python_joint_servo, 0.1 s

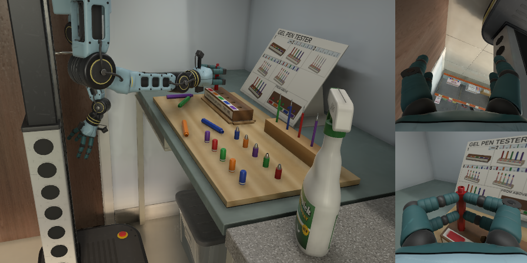R joints -11 9 -27 93 -7 11 99, 499 -24 1034, 87 49 0, 49 -87 1, 5, tips 19 -10 108, 19 11 108, -19 10 108, -19 -11 108. L joints -12 21 -51 44 -147 48 -46, -20 284 642, -51 8 -86, 27 -93 -25, 112, tips 19 66 131, 19 -66 131, -19 -66 131, -19 66 131. Torso joints 899. Base. Camera 15 -1149 1323, 32 86 -40, 94 -32 5
right.servo_j([-0.184, 0.165, -0.472, 1.631, -0.116, 0.184, 1.732])
right.gripper.move(0.005)
right.move_thumb(0.019, -0.010, 0.108)
right.move_index(0.019, 0.011, 0.108)
right.move_middle(-0.019, 0.010, 0.108)
right.move_ring(-0.019, -0.011, 0.108)
left.servo_j([-0.216, 0.372, -0.883, 0.768, -2.565, 0.846, -0.803])
left.gripper.move(0.112)
left.move_thumb(0.019, 0.066, 0.131)
left.move_index(0.019, -0.066, 0.131)
left.move_middle(-0.019, -0.066, 0.131)
left.move_ring(-0.019, 0.066, 0.131)
torso.move(0.899)
base.move(0.000, 0.000, 0.000)

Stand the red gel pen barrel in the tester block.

right.servo_j([-0.179, 0.157, -0.470, 1.595, -0.116, 0.212, 1.728])
right.gripper.move(0.000)
right.move_thumb(0.019, -0.003, 0.102)
right.move_index(0.019, -0.001, 0.099)
right.move_middle(-0.019, -0.002, 0.099)
right.move_ring(-0.019, 0.001, 0.099)
